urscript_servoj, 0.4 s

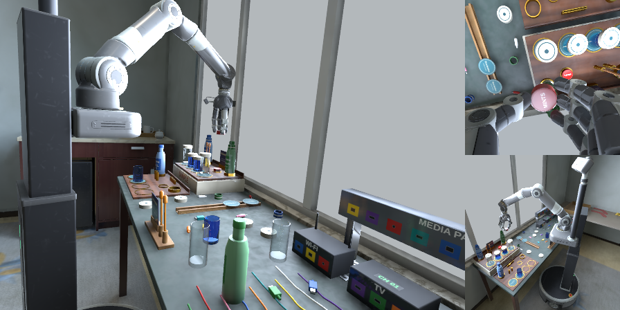R joints -22 39 -15 83 -6 68 -77, 680 143 335, 2 3 -100, 45 89 3, 39, tips 0 -30 175, 30 26 177, 0 33 178, -30 25 177. Torso joints 878. Base. Camera -201 -937 421, 66 73 -15, 75 -66 8
servoj([-0.3872, 0.6849, -0.2545, 1.4444, -0.1085, 1.1885, -1.3499])
rq_move(190)
set_thumb([0.000, -0.030, 0.175])
set_index([0.030, 0.026, 0.177])
set_middle([0.000, 0.033, 0.178])
set_ring([-0.030, 0.025, 0.177])
set_torso([0.878])
set_base([0.000, 0.000, 0.0000])

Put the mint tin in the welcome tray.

servoj([-0.4791, 0.6277, -0.1619, 1.5264, -0.1555, 1.1385, -1.4406])
rq_move(215)
set_thumb([0.000, -0.024, 0.174])
set_middle([0.000, 0.024, 0.176])
set_base([0.000, 0.000, -0.0003])
